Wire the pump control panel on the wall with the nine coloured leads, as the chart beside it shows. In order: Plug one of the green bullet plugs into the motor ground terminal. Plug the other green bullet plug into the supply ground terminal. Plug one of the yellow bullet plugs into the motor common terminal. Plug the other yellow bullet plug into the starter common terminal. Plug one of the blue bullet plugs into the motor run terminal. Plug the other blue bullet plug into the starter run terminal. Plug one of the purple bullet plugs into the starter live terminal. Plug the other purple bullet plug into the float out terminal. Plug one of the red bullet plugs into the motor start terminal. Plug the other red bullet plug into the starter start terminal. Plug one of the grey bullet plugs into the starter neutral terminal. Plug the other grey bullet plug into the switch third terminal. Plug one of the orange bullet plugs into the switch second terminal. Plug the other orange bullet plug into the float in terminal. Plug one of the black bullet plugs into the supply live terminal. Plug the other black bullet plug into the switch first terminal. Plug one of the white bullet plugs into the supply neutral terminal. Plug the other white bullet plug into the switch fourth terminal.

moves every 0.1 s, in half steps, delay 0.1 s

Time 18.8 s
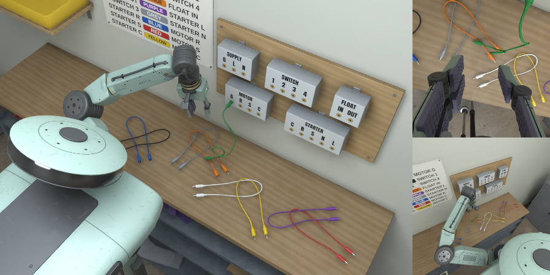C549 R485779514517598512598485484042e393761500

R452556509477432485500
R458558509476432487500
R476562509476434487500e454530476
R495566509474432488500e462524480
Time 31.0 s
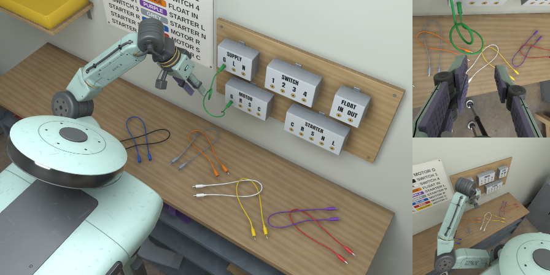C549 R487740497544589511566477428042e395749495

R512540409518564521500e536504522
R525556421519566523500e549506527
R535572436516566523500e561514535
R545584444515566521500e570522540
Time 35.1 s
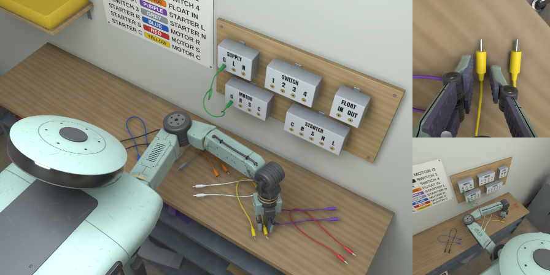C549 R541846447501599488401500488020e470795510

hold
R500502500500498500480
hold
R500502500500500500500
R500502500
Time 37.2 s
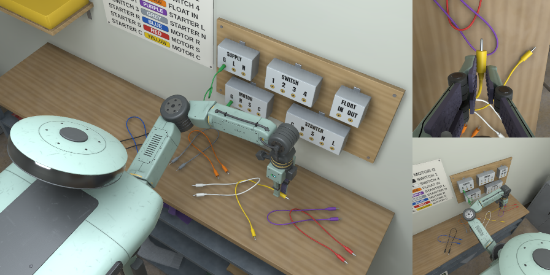C549 R551809461505600498450500413011e471768505

R492440528504430499500e478448490
R492438528503430497500e481448487
R492440528503430497500e478452487
R492438528500428494500e476450487
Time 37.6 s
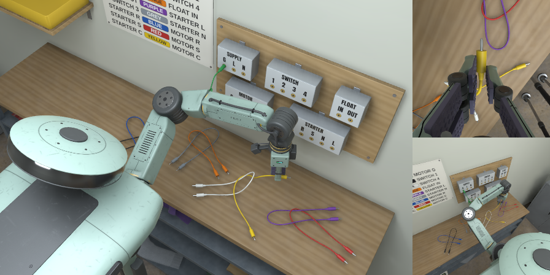C549 R549796467506600503501503400011e466757503

R491440526498430494500e479472494
R489438530495432491500e480488501
R478440536494432490500
R463440547494434490500
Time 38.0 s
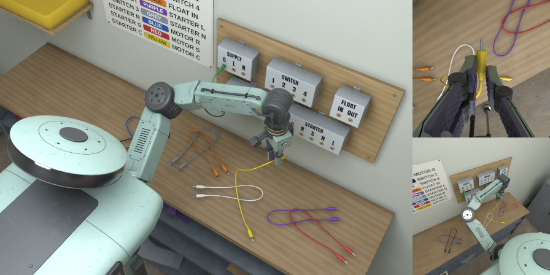C549 R546782474511599504551498414011e460752503

R446444554494440490500
R434454561495448491500e414478507
R426480565499460496500e408490509
R429508562502474499500e419506513
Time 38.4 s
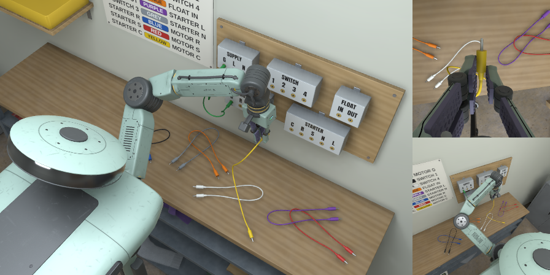C549 R533773487516599506579491439011e443747504

R442534562505486503500e436520514
R462546561506496508500e461522512
R491548557508500509500
R515542555506500508500
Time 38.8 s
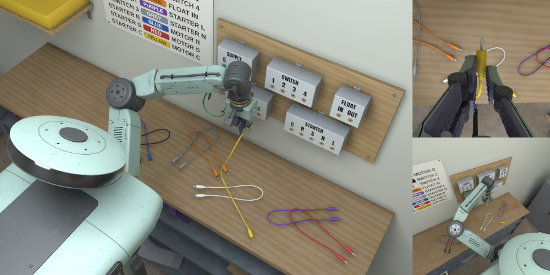C549 R525782500512599511583496444011e433752507

R527530548505500506500
R526522541
R519512529503500500500
R511504517
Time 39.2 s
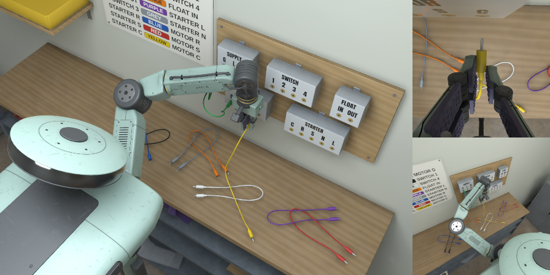C549 R530787509509599513583500444011e438754508

R506500508
hold
hold
hold
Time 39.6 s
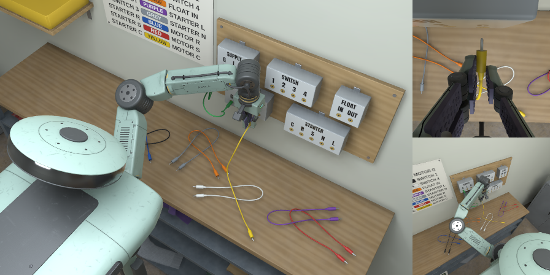C549 R530787510509599514583500444011e439755508

R501500502
R504500505
R506500508
R508500509
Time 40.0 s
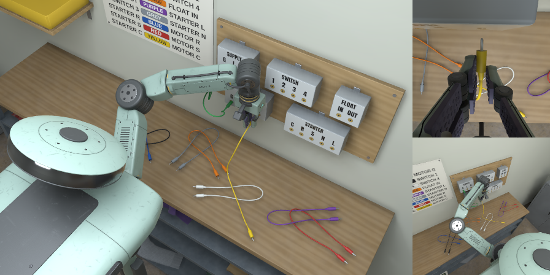C549 R531787510509599514583500444011e440755508

R508500509e503494497
R506500510502500499500
R505500509
R505500509502500499500
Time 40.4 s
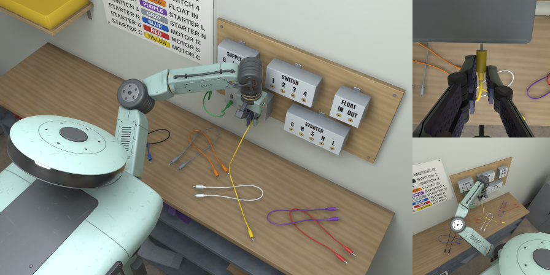C549 R532787512510599514583500444011e441754508

R508500509
R509500511503500497500
R507500512
R509500514
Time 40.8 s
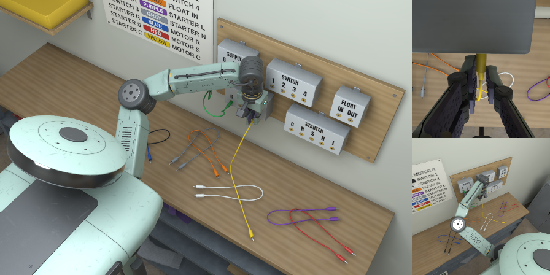C549 R533787514510598515583500444011e441754508

R511500517
R511502517
R510502515
R511502517
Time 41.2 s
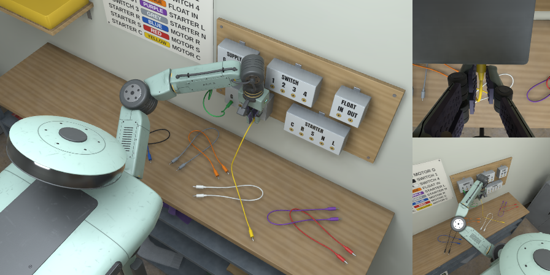C549 R534787515509599514583500444011e443755508

hold
R509502514
R506504510
R505504506
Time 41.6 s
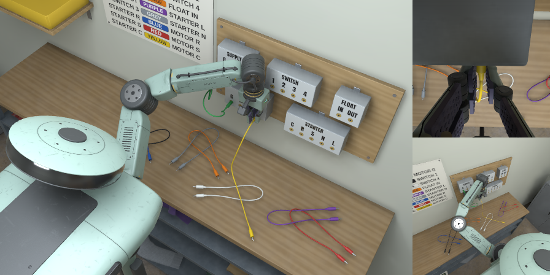C549 R534787515509599514583500444011e443755508

R504502505
hold
hold
hold
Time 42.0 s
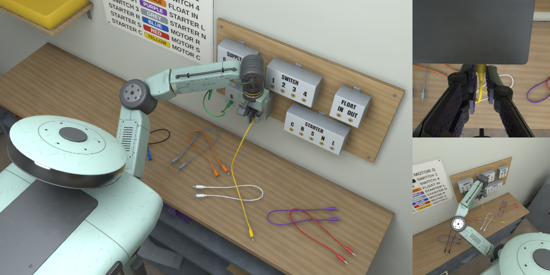C549 R534787515510598515583500444011e442755508

hold
hold
hold
hold
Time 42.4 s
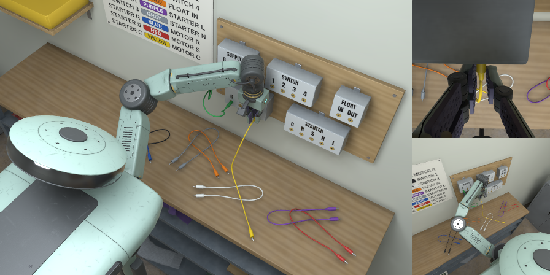C549 R534787515510598515583500444011e442755508

hold
hold
hold
hold
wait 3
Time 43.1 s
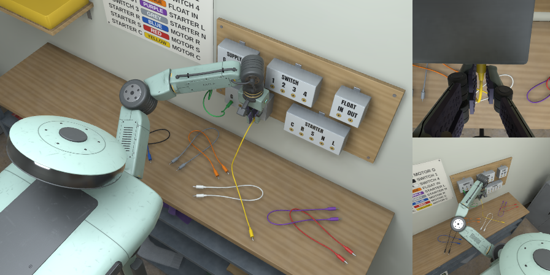C549 R534787515510598515583500444011e442755508

hold
hold
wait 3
R501502502
R500502500
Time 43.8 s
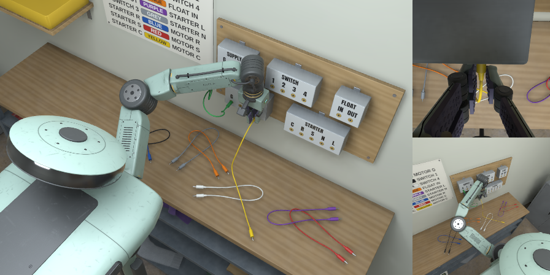C549 R534787515510598515583500444011e442755508

R499502498
R497502497500500500510
R497502497500500500508
hold
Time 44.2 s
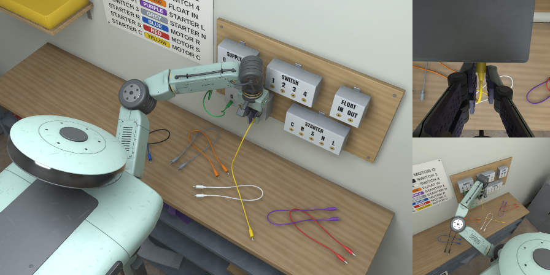C549 R534787514511598516583500444015e441755508

hold
hold
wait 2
R499492496
R495482491
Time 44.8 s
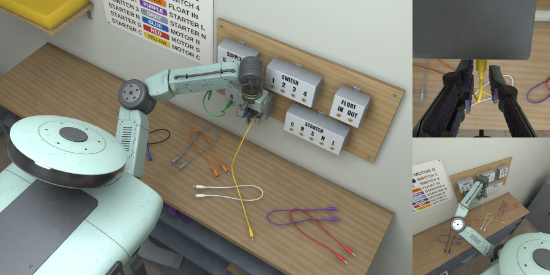C549 R534787514511598516583500444019e441755508

R489470483
R481464471e487476488
R472468451e478474487
R461476428e473478489
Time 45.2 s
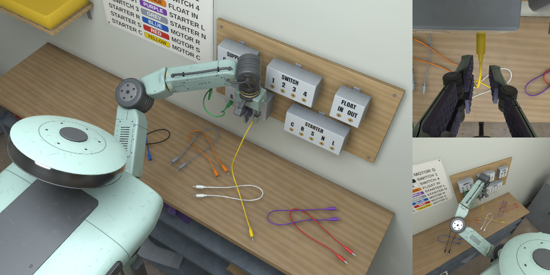C549 R530780507511598516583500444019e438750506

R458486410e471480490
R458492394498502501500e475480489
R466500395498514504500e494488492
R479506403498530507500e512498498
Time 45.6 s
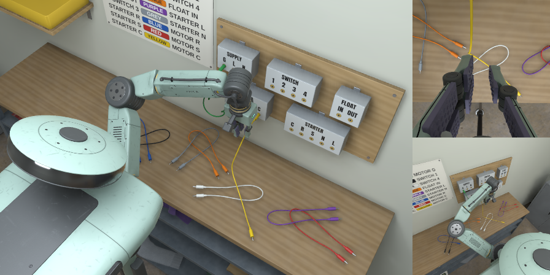C549 R521778487511598516581501441019e433747504

R493514414498548510500e529508504
R505518422496562511500e545518510
R510520429496568511500e553524510
R513522432496572511500e557528509
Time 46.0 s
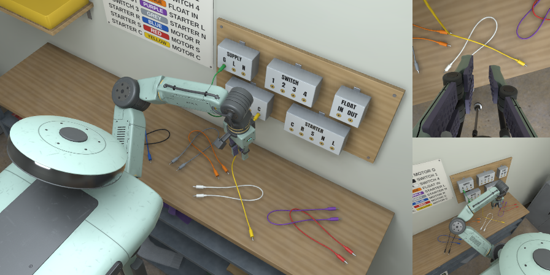C549 R521781469509599511549505413019e441750506

R513522432496572508500
R512522430496572508500
R511524436497568505500
R512530440497570505523
